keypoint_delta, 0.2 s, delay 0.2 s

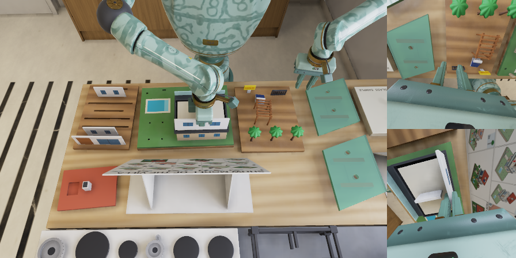R 16 727 442, -4 100 1, 3 1 -100, 5. L 368 707 572, 0 100 0, -98 0 21, 26. Base. Camera 878, -1 87 49, 100 2 0

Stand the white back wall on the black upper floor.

R502507501500499493500499503 L500500500 B500500500
